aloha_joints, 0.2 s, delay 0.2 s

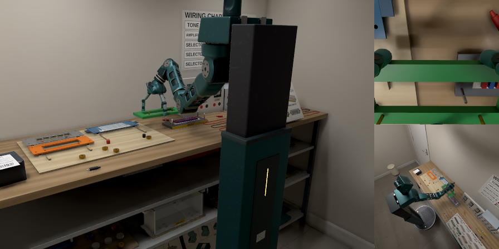R joints 14 50 81 42 -111 129, 606 -63 95, 1 1 -100, -51 -86 -1, 126, tips 0 -70 154, 59 34 154, -67 39 152. Torso joints 598. Base. Camera -742 779 503, 76 -59 -29, -61 -79 2
[0.251, 0.871, 1.419, 0.734, -1.940, 2.251, 0.86, 0.000, -0.070, 0.154, 0.059, 0.034, 0.154, -0.067, 0.039, 0.152, 0.598, 0.000, 0.000, 0.000]

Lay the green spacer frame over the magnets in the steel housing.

[0.438, 0.978, 1.182, 0.759, -1.950, 2.041, 0.76, 0.000, -0.064, 0.156, 0.048, 0.027, 0.155, -0.048, 0.027, 0.156, 0.598, 0.000, 0.000, 0.000]
